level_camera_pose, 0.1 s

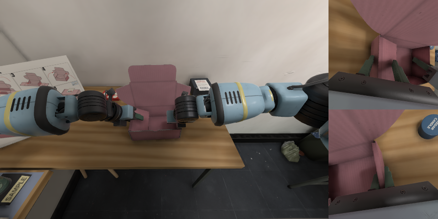R 63 427 338, -3 88 47, 100 0 6, 9. L -132 389 321, 35 82 45, 93 -34 -12, 51. Base. Head -1 46. Camera 455, 0 72 70, 100 0 0
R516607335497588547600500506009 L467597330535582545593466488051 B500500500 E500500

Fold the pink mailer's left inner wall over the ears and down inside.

R516610335497588547600500506006 L467602332512587547599487499050
